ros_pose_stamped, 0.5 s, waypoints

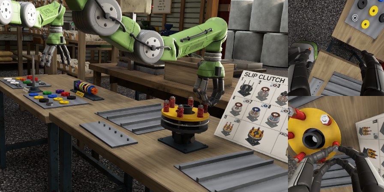R 592 -404 989, -1 0 -100, 80 -60 0, 10, tips 18 -14 146, 18 13 146, -18 5 145, -18 -4 144. L 622 415 1036, 1 0 -100, 100 9 1, 126, tips 19 74 147, 18 -74 147, -18 -74 146, -18 74 147. Base. Camera -482 -799 1250, 83 52 -22, 54 -84 6
right_pose: {position: {x: 0.5923, y: -0.4039, z: 0.9889}, orientation: {x: 0.894, y: 0.448, z: -0.003, w: 0.001}}
right_gripper: {position: 0.0104}
right_thumb: {thumb_x: 0.0183, thumb_y: -0.0135, thumb_z: 0.1456}
right_index: {index_x: 0.0184, index_y: 0.0129, index_z: 0.1460}
right_middle: {middle_x: -0.0184, middle_y: 0.0049, middle_z: 0.1446}
right_ring: {ring_x: -0.0184, ring_y: -0.0042, ring_z: 0.1444}
left_pose: {position: {x: 0.6225, y: 0.4150, z: 1.0360}, orientation: {x: 0.675, y: 0.737, z: 0.002, w: 0.002}}
left_gripper: {position: 0.1261}
left_thumb: {thumb_x: 0.0185, thumb_y: 0.0736, thumb_z: 0.1468}
left_index: {index_x: 0.0184, index_y: -0.0741, index_z: 0.1468}
left_middle: {middle_x: -0.0184, middle_y: -0.0744, middle_z: 0.1464}
left_ring: {ring_x: -0.0184, ring_y: 0.0741, ring_z: 0.1467}
base: {forward: 0.0000, left: 0.0000, turn_left: 0.000}

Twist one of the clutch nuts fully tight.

right_pose: {position: {x: 0.5902, y: -0.4005, z: 0.9889}, orientation: {x: 0.922, y: 0.386, z: -0.004, w: 0.001}}
right_gripper: {position: 0.0000}
right_thumb: {thumb_x: 0.0180, thumb_y: 0.0177, thumb_z: 0.1274}
right_index: {index_x: 0.0134, index_y: -0.0312, index_z: 0.1139}
right_middle: {middle_x: -0.0184, middle_y: -0.0346, middle_z: 0.1128}
right_ring: {ring_x: -0.0184, ring_y: 0.0338, ring_z: 0.1134}
left_pose: {position: {x: 0.6228, y: 0.4153, z: 1.0359}, orientation: {x: 0.675, y: 0.737, z: 0.002, w: 0.002}}
left_thumb: {thumb_x: 0.0183, thumb_y: 0.0728, thumb_z: 0.1476}
left_index: {index_x: 0.0184, index_y: -0.0734, index_z: 0.1470}
left_middle: {middle_x: -0.0184, middle_y: -0.0754, middle_z: 0.1464}
left_ring: {ring_x: -0.0184, ring_y: 0.0756, ring_z: 0.1461}
base: {forward: 0.0000, left: -0.0001, turn_left: -0.001}
